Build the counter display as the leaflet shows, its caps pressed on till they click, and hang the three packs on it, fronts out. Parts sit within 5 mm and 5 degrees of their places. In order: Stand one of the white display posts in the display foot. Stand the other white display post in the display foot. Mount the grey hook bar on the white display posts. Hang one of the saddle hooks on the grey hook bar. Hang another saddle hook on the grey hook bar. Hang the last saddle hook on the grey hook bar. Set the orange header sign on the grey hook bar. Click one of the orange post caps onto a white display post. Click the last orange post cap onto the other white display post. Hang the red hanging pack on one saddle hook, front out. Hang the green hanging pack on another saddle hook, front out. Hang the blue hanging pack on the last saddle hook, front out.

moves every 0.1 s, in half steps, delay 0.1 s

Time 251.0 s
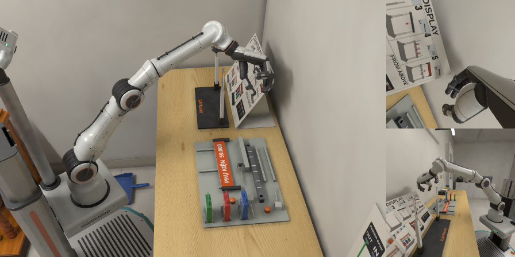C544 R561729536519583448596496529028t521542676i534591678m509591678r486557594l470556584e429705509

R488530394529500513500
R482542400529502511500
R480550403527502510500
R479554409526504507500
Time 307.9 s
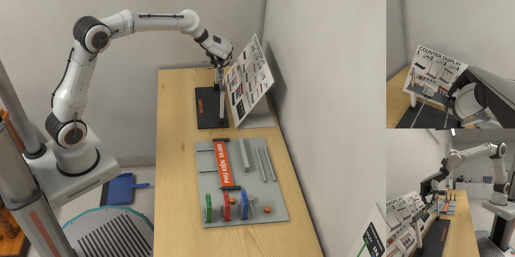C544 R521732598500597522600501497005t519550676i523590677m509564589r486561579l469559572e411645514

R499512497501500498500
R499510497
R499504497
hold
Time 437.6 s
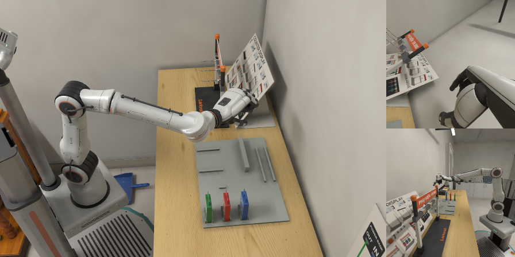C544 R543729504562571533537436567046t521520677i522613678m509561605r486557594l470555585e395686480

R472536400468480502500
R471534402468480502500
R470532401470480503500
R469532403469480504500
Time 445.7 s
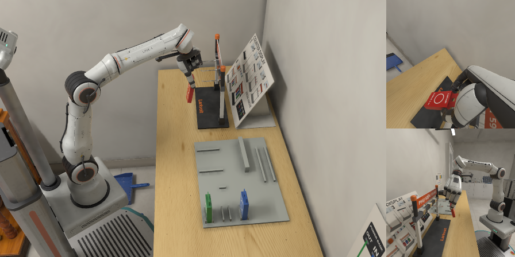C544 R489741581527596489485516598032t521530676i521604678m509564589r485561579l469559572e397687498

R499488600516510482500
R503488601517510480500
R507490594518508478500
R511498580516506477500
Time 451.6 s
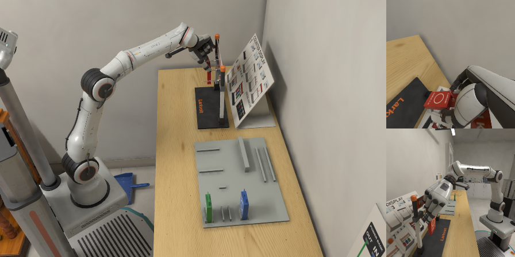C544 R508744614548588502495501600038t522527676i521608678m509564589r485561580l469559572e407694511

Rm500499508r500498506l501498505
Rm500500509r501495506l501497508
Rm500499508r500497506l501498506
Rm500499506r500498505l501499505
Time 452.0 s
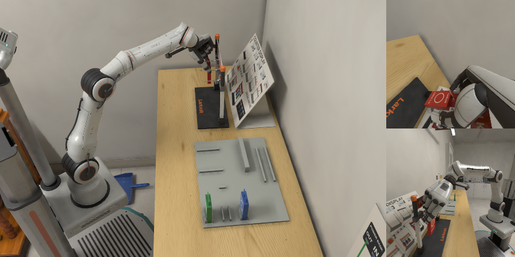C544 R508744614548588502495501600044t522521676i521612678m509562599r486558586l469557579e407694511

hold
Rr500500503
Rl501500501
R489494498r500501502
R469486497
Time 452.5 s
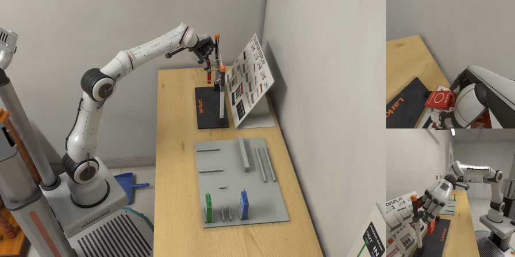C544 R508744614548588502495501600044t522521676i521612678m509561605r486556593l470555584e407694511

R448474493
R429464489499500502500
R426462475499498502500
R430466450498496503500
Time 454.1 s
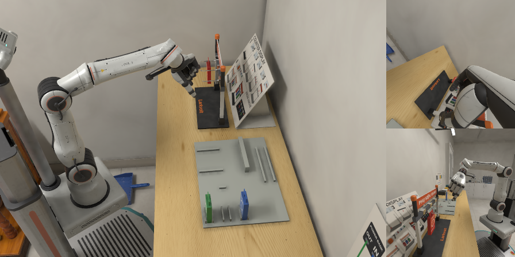C544 R490735551543590500484508598044t522521676i521612678m509561605r486557594l470555585e376684484

R516508390
R515508392
R514510394498502503500
R514510391
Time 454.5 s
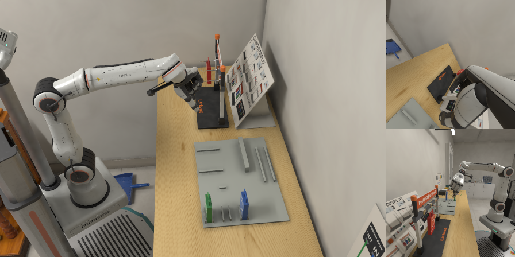C544 R493736532543590499483509598044t522521676i521612678m509561605r486557594l470555585e374684484

R515510392499502502500
R515510392500504500500
R515510392
R515510392499504502500
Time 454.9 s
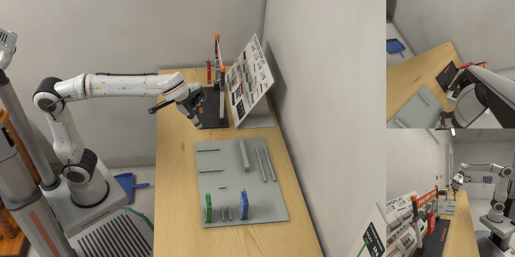C544 R496738509542591500484507599044t522521676i521612678m509561605r486557594l470555585e376684485

R514510394500504500500
R514512391500504500500
R514512391500504500500
R514512394501504498500
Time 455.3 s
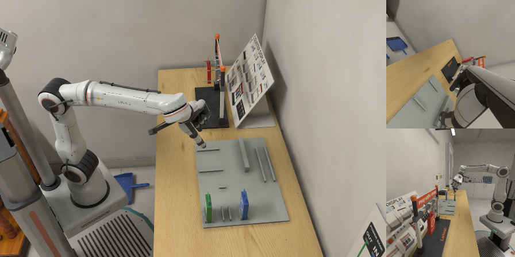C544 R498740486542591501486505599044t522521676i521612678m509561605r486557594l470555585e382684483

R512516394501504498500
R511518391501504498500
R509520395501504498500
R507522394502504497500
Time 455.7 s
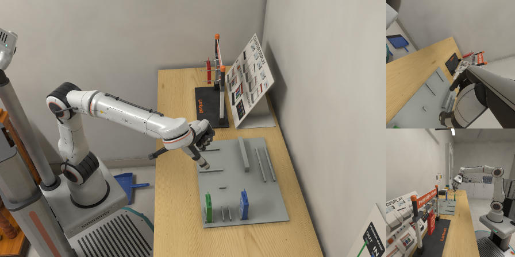C544 R501744461544590503489502599044t522521676i521612678m509561605r486557594l470555585e392686475

R506524400500504496500
R505526409500502496500
R503526424501502498500
R502526444501502498500
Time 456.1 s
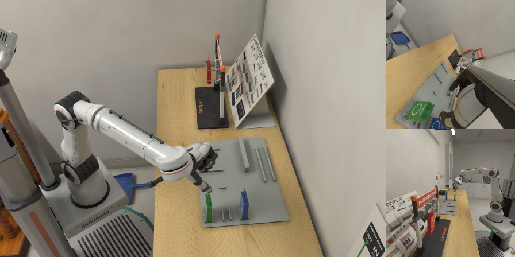C544 R503749440546588505490500600044t522521676i521612678m509561605r486557594l470555585e399689467

R500520469
hold
R500500500
hold
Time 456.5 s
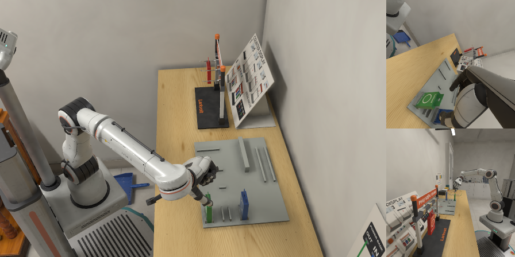C544 R503753434547588505491499600044t522521676i521612678m509561605r486557594l470555585e401690464

hold
hold
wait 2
R498498503
hold
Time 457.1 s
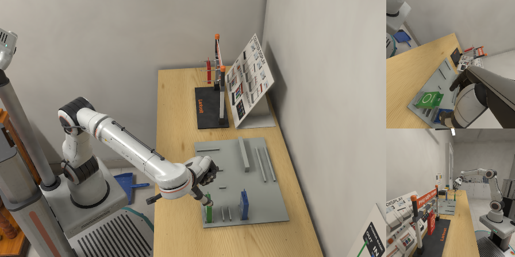C544 R503753434547588505491499600044t522521676i521612678m509561605r486557594l470555585e401690465

R498500503
hold
hold
R499524502
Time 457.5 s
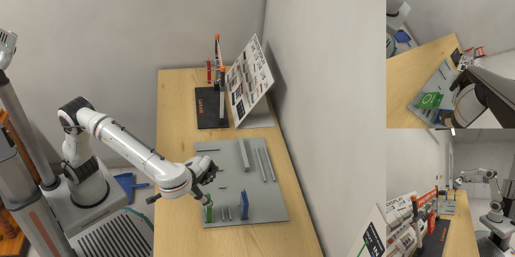C544 R503753435547588505491499600044t522521676i521612678m509561605r486557594l470555585e400690465

R498552503501500498500
R496560502
R497554501
R497542501498498499500
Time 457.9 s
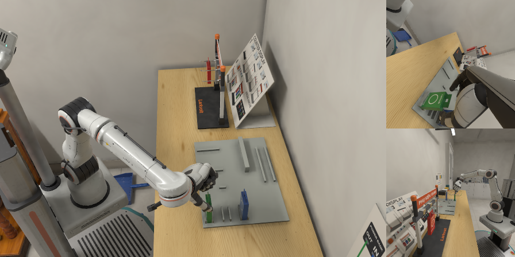C544 R503765435548588505491499600044t522521676i521612678m509561605r486557594l470555585e401690464

R499532502
R499516502
hold
hold
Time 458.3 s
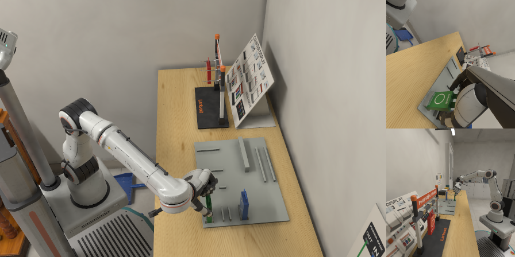C544 R503769435548588505490499600044t522521676i521612678m509561605r486557594l470555585e402690464

Rt500503500i500497500
Rt500506500i500495500
Ri500495500
Rt500505500i500495500
Rt500504500i500494500
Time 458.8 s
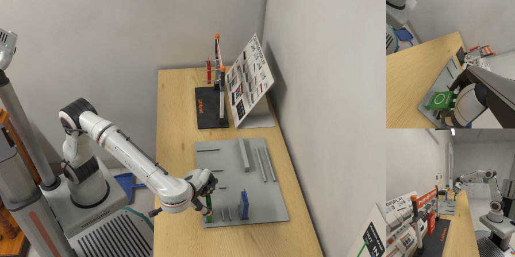C544 R503769435548588505490499600037t522526676i521607678m509561605r486557594l470555585e402690464

Rt500504500i500495500
Rt500501500i500498500
Rt500505499i500495499m500500498r500500498l500500498
Rt501509498i501491498m500499495r500500496l501500496
Rt501510498i501490498r500500496
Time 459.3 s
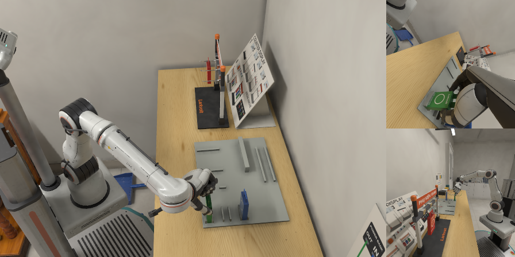C544 R503769435548588505490499600033t521528676i521603678m509561604r486557592l470556584e402690464

Rt500510499i501490499m500500495r500500496l501501496
Rt500510499m500500495r500500496l501501496
Rm500500496r500501496
Ri501490498m500500496r500501496l500501497
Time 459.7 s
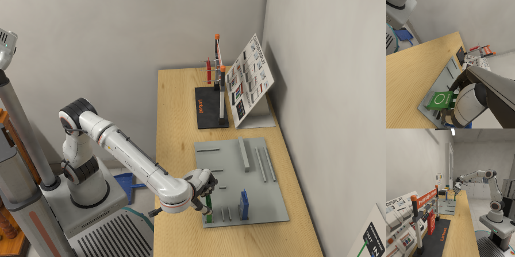C544 R503769435548588505490499600031t521529676i521603678m509561597r486557587l470556579e402690464

Rm500500496r500501496l500501497
R497494501
R497474501m500501497r499501497l500501497
R497452508
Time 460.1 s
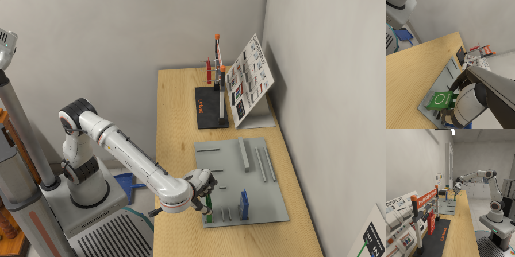C544 R502768435548588505490499600031t521529676i521602678m509561592r487558582l470558575e401690464

R495448539497502505500m500502498r499502498l500501498
R494458574495502508500
R492468601493502507500
R487478608493502507500m500501499r500502499
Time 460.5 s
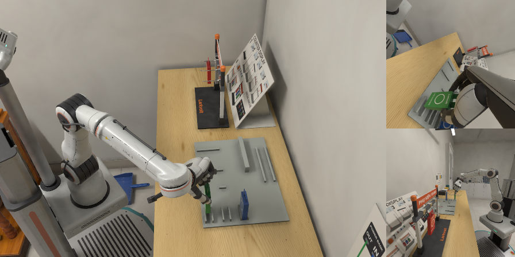C544 R502760442545589503491501600032t521529676i521602678m509563590r486559580l469559573e398688469

R486482609497500505500
R486484609501498503500
R486486609503498502500
R485486608
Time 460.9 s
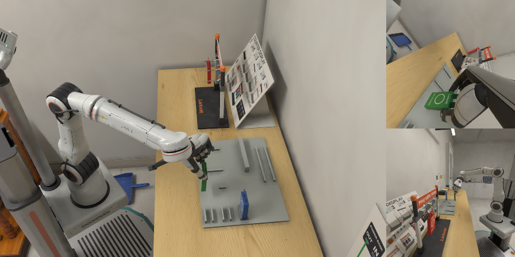C544 R499755468541591499492505600033t521529676i521602678m509564589r486561580l469559572e385685481

R485488608506498501500
R485486608506496501500
R488486606506496501500
R488486606509496501500
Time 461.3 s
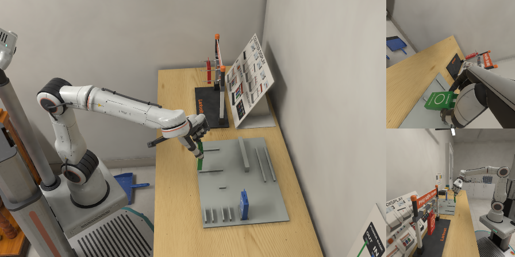C544 R496753489540592500491504600033t521529676i521602678m509564589r486561580l469559572e379684484

R488486606
R488486606506498501500
R489482609506498501500
R491482605506498501500
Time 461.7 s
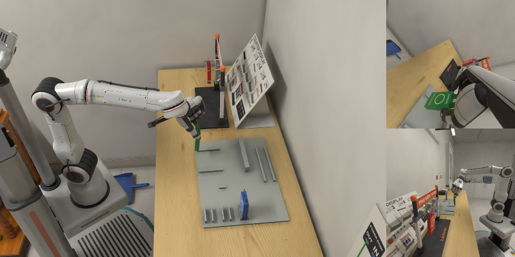C544 R493750515538592503489501599033t521529676i521602678m509564589r486561580l469559572e373684484

R493480609
R496480606
R498480609503502499500
R500478610502502497500
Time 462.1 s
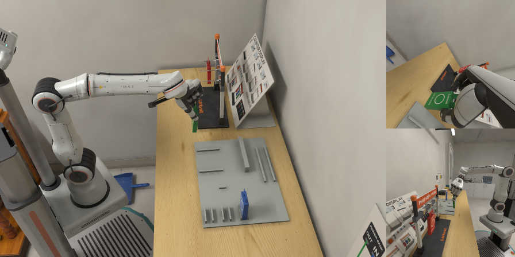C544 R492746538538593504489500599033t521529676i521602678m509564589r486561580l469559572e375684484

R502478607501504494500
R502476607501504491500
R505480602502504489500
R508486590503504488500
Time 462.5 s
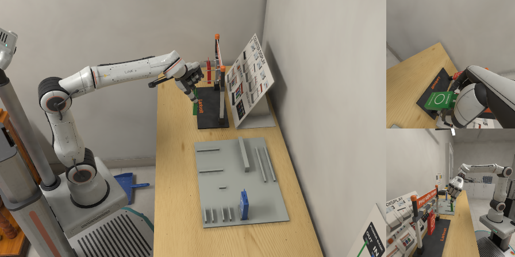C544 R492742558541591501493502600033t521529676i521602678m509564589r486561580l469559572e378684485

R511496566504502490500
R512504541504500493500
R509506520503500495500
hold
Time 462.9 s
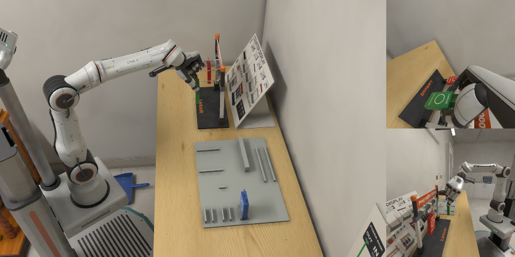C544 R495741573546589500495502600033t521529676i521602678m509564589r486561580l469559572e382684488

hold
hold
hold
hold
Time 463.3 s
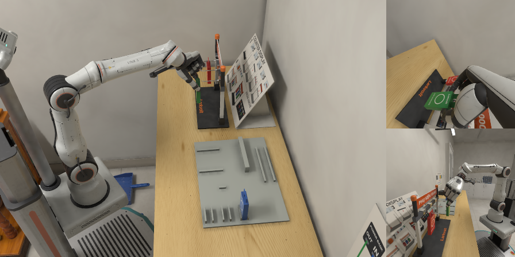C544 R495741574547588501495501600033t521529676i521602678m509564589r486561580l469559572e382684488

hold
R500500496
hold
hold
hold
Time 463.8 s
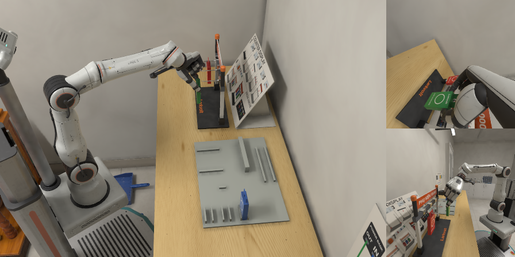C544 R495742574547588501495501600033t521529676i521602678m509564589r486561580l469559572e382684488

R501500498
R506502499501500498500
R509504501502500497500
R509502501
R508500498501500498500
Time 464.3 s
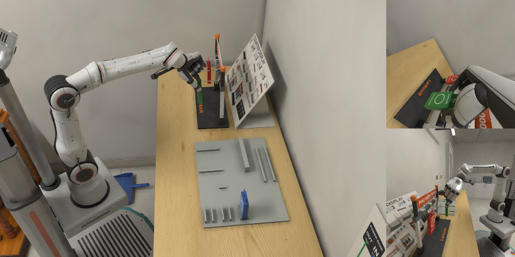C544 R497743574548587502495501600033t521529676i521602678m509564589r486561580l469559572e383684488

R510500499
R510500499
R510500499
R510500499
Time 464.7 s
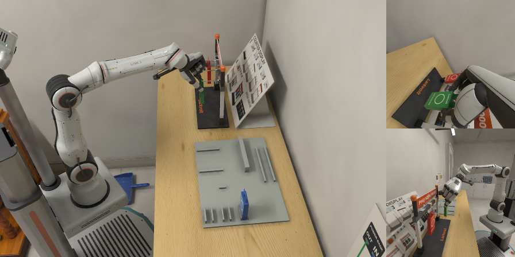C544 R500743574549587502495500600033t521529676i521602678m509564589r486561580l469559572e384685489

R510500499
R510498499
R510496499
R510498499
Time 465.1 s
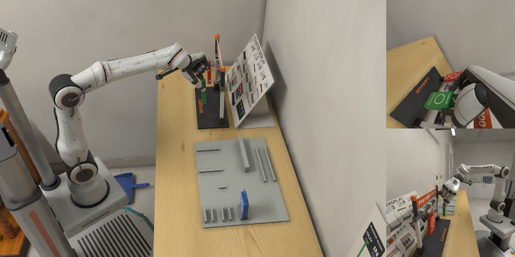C544 R502743575549587502495500600033t521529676i521602678m509564589r486561580l469559572e386685490

R510500499
R510500499
R510498499
R508498498
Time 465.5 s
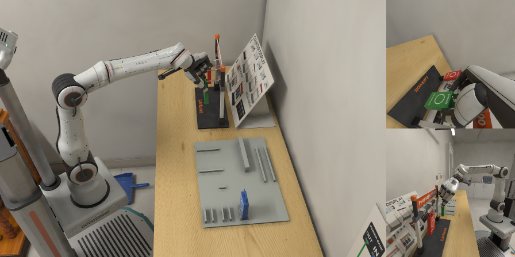C544 R504743575549587502495500600033t521529676i521602678m509564589r486561580l469559572e388685491

R508498498
R510498499
R510498499
R510500499
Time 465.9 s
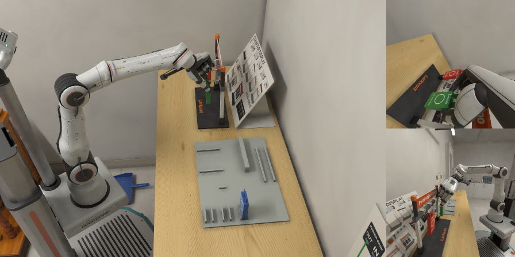C544 R507743575549587502495500600033t521529676i521602678m509564589r486561580l469559572e390685492

R511500497
R508500498
R506502499
R503504499
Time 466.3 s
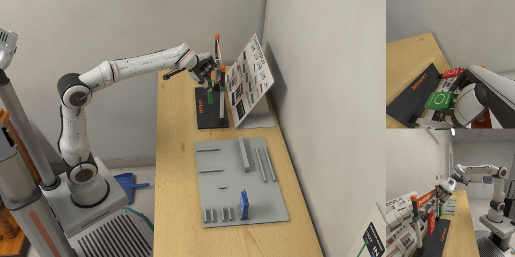C544 R509744575549587502495500600033t521529676i521602678m509564589r486561580l469559572e392686492

R503502499
hold
hold
hold
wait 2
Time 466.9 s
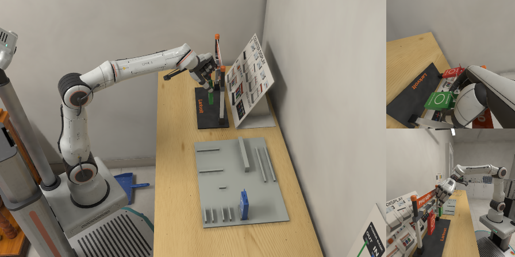C544 R509744575549587502495500600033t521529676i521602678m509564589r486561580l469559572e392686493

R497498498
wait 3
Rt501507499i501494499
Rt500502500i500498500
Rt500499500i500501500
Rt500499500i500501500
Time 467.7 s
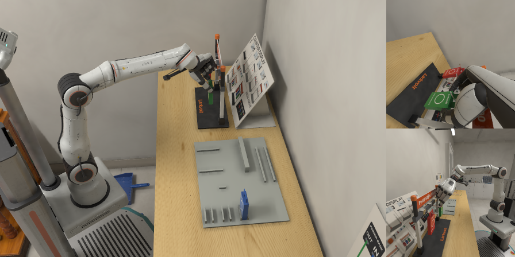C544 R509744575549587502495500600034t521528677i521603678m509564589r486561580l469559572e392686492

Rt500498500i500501500
Rt500498500i500502500
Rt500494500i500507500m500499503r500499502l500499502
Rt500494500i500507500m500499508r500496505l500499504
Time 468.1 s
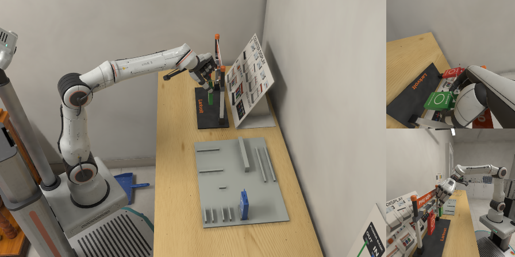C544 R509744575549587502495500600040t521524677i521607678m509564590r486561580l469559573e392686492

Rt500496500m500499508r500497509l500498504
Rt500499500m500500509r500499506l501498508
Rm500499508r500500503l501499505
Rm500499506r500500503l500500504
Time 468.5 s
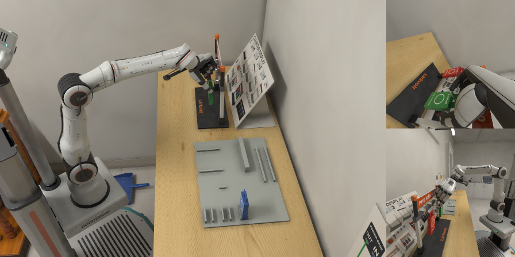C544 R509744575549587502495500600045t521521677i521612678m509562602r486558588l469556581e392686492

Rm500500504l501500503
Rr500500503l501500502
Rr500500503l501500502
R494494499r500500503l500499501
R473486498
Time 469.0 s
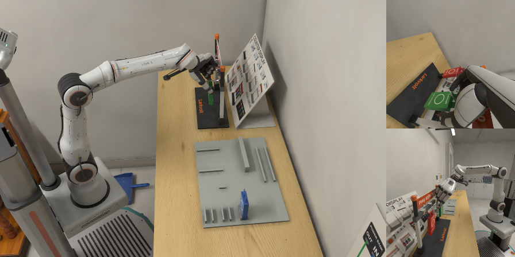C544 R509744575549587502495500600045t521521677i521612678m509562605r486557592l470556584e392686492

R451476495
R431466486
R429460470
R444462439501498503500
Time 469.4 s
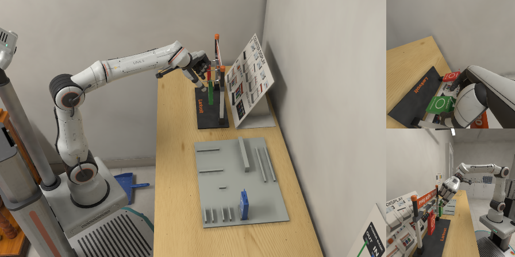C544 R500740574549587502495500600045t521521677i521612678m509562606r486557594l469555584e384684489

R467470409500498504500
R497484395499498506500
R519494394496498507500
R532502392495498508500
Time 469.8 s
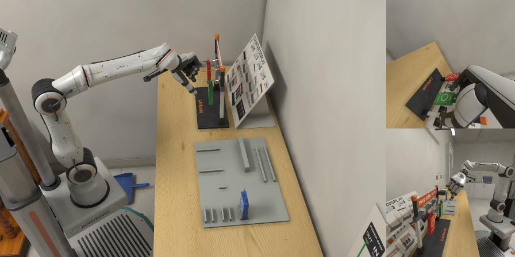C544 R492733557548588504494499600045t521521677i521612678m509562606r486557594l469555584e373684483

R539506392494498510500
R543508393493498507500
R544512395493498507500
R543512393493500507500
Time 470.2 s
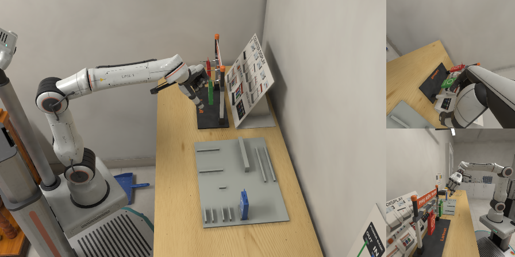C544 R500734532543590503491502600045t521521677i521612678m509562606r486557594l469555584e380684485

R545512394496500507500
R545512394496502507500
R545514394
R543514397495502504500
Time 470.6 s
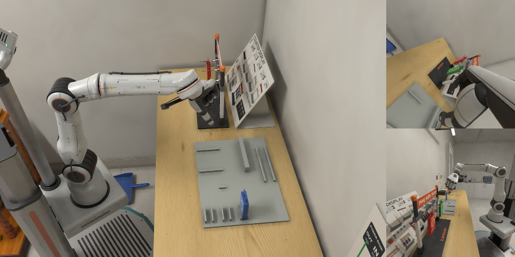C544 R509737510539592501491503600045t521521677i521612678m509562606r486557594l469555584e391685483

R541514396
R541516396
R538516397499502502500
R537516396500502500500
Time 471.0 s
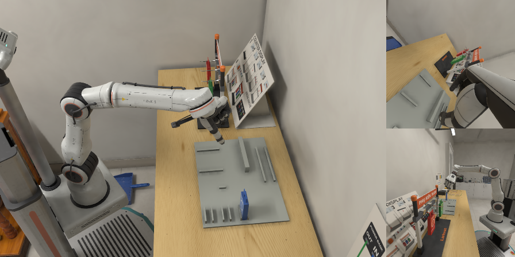C544 R517740490537593500491503600045t521521677i521612678m509562606r486557594l469555584e400687479

R536516397
R533516398500502496500
R533520393501502494500
R531520397501502491500
